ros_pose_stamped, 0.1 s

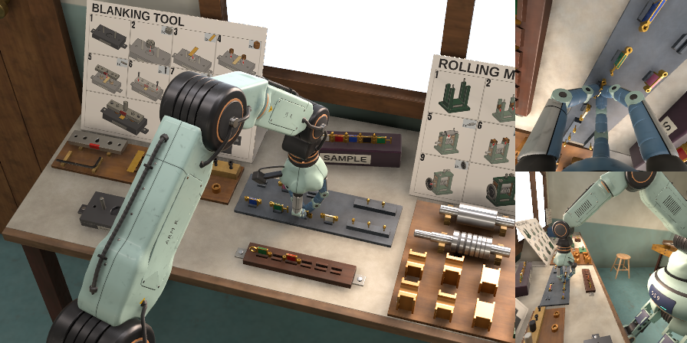R 501 -219 830, -1 1 -100, 99 -15 -1, 1, tips 0 -11 146, 5 4 145, -7 4 145. Camera -641 -396 2171, 67 16 -73, 18 -98 -5
pose: {position: {x: 0.5009, y: -0.2187, z: 0.8301}, orientation: {x: -0.758, y: -0.652, z: 0.000, w: 0.005}}
gripper: {position: 0.0010}
thumb: {thumb_x: 0.0000, thumb_y: -0.0113, thumb_z: 0.1457}
index: {index_x: 0.0050, index_y: 0.0040, index_z: 0.1454}
middle: {middle_x: -0.0066, middle_y: 0.0042, middle_z: 0.1452}

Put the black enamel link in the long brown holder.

pose: {position: {x: 0.4996, y: -0.2191, z: 0.8431}, orientation: {x: -0.758, y: -0.652, z: 0.000, w: 0.005}}
gripper: {position: 0.0042}
thumb: {thumb_x: 0.0000, thumb_y: 0.0039, thumb_z: 0.1381}
index: {index_x: -0.0114, index_y: -0.0066, index_z: 0.1330}
middle: {middle_x: 0.0113, middle_y: -0.0063, middle_z: 0.1328}
